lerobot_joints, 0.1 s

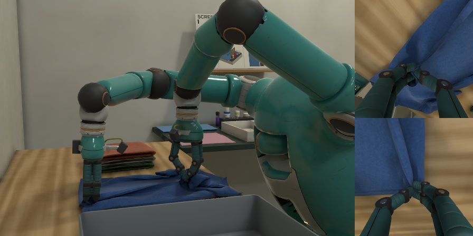R joints 125 32 -87 59 99 -83 -34, 632 -13 38, 6 0 -100, 6 100 1, 0, tips 0 -6 144, 12 4 147, -12 2 147. L joints 153 37 -108 112 -63 59 45, 381 -37 61, 1 0 -100, 67 -75 1, 0, tips 0 8 146, 12 -3 146, -12 -3 148. Torso joints 350. Base. Camera 712 921 357, -30 -94 -14, -95 30 0
{"right_j1.pos": 124.6, "right_j2.pos": 32.4, "right_j3.pos": -86.8, "right_j4.pos": 59.0, "right_j5.pos": 99.3, "right_j6.pos": -83.1, "right_j7.pos": -33.6, "right_grip.pos": 0, "right_thumb_x.pos": 0.0, "right_thumb_y.pos": -5.8, "right_thumb_z.pos": 144.5, "right_index_x.pos": 11.5, "right_index_y.pos": 4.2, "right_index_z.pos": 146.6, "right_middle_x.pos": -11.5, "right_middle_y.pos": 2.3, "right_middle_z.pos": 147.4, "left_j1.pos": 152.5, "left_j2.pos": 36.5, "left_j3.pos": -107.7, "left_j4.pos": 112.4, "left_j5.pos": -62.7, "left_j6.pos": 59.0, "left_j7.pos": 44.7, "left_grip.pos": 0, "left_thumb_x.pos": 0.0, "left_thumb_y.pos": 7.8, "left_thumb_z.pos": 145.5, "left_index_x.pos": 11.5, "left_index_y.pos": -3.3, "left_index_z.pos": 146.0, "left_middle_x.pos": -11.5, "left_middle_y.pos": -2.8, "left_middle_z.pos": 147.8, "t1.pos": 350.5, "forward.pos": 0.0, "left.pos": 0.0, "turn_left.pos": 0.0}

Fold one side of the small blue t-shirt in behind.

{"right_j1.pos": 124.2, "right_j2.pos": 32.6, "right_j3.pos": -86.8, "right_j4.pos": 59.3, "right_j5.pos": 99.1, "right_j6.pos": -82.8, "right_j7.pos": -33.5, "right_grip.pos": 0, "right_thumb_x.pos": 0.0, "right_thumb_y.pos": 24.0, "right_thumb_z.pos": 124.3, "right_index_x.pos": 11.5, "right_index_y.pos": -20.2, "right_index_z.pos": 131.7, "right_middle_x.pos": -11.5, "right_middle_y.pos": -25.0, "right_middle_z.pos": 130.1, "left_j1.pos": 150.7, "left_j2.pos": 36.1, "left_j3.pos": -106.9, "left_j4.pos": 112.1, "left_j5.pos": -64.2, "left_j6.pos": 59.4, "left_j7.pos": 38.5, "left_grip.pos": 0, "left_thumb_x.pos": 0.0, "left_thumb_y.pos": -24.3, "left_thumb_z.pos": 124.1, "left_index_x.pos": 11.5, "left_index_y.pos": 20.3, "left_index_z.pos": 132.2, "left_middle_x.pos": -11.5, "left_middle_y.pos": 25.3, "left_middle_z.pos": 130.3, "t1.pos": 350.4, "forward.pos": 0.0, "left.pos": 0.1, "turn_left.pos": 0.0}
